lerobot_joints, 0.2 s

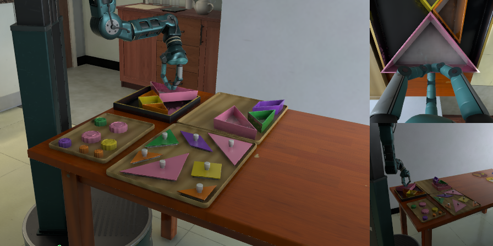R joints -35 -1 95 -43 -101 -92, 341 86 48, -6 -8 -100, -49 87 -4, 0, tips 0 -7 149, 6 3 151, -9 5 152. Torso joints 749. Base. Camera 285 -1364 530, 7 91 -40, 100 -6 4
{"j1.pos": -34.6, "j2.pos": -1.1, "j3.pos": 95.1, "j4.pos": -42.5, "j5.pos": -100.5, "j6.pos": -92.1, "grip.pos": 0, "thumb_x.pos": 0.0, "thumb_y.pos": -7.0, "thumb_z.pos": 149.4, "index_x.pos": 5.6, "index_y.pos": 3.2, "index_z.pos": 151.4, "middle_x.pos": -8.8, "middle_y.pos": 5.1, "middle_z.pos": 151.9, "t1.pos": 749.3, "forward.pos": 0.0, "left.pos": 0.0, "turn_left.pos": 0.0}

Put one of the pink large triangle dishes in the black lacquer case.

{"j1.pos": -34.7, "j2.pos": -1.0, "j3.pos": 93.9, "j4.pos": -42.5, "j5.pos": -99.7, "j6.pos": -91.3, "grip.pos": 12, "thumb_x.pos": 0.0, "thumb_y.pos": 8.4, "thumb_z.pos": 139.1, "index_x.pos": -19.3, "index_y.pos": -11.1, "index_z.pos": 130.6, "middle_x.pos": 18.4, "middle_y.pos": -10.5, "middle_z.pos": 130.5, "t1.pos": 749.3, "forward.pos": 0.0, "left.pos": 0.0, "turn_left.pos": 0.0}
